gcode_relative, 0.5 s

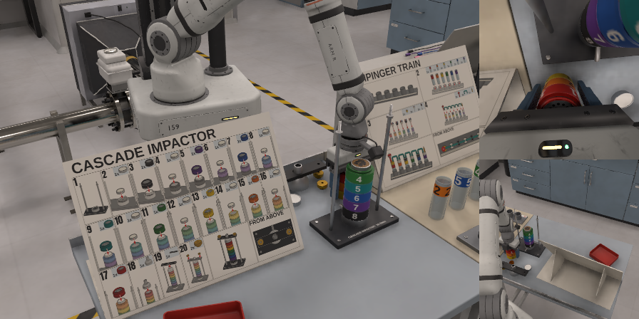R 442 333 18, 1 0 -100, 22 -98 0, 73. Base. Camera 1304 -193 683, -83 24 -51, 30 95 -3

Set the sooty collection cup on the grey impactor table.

G91 G1 X0.3 Y0.2 Z16.2
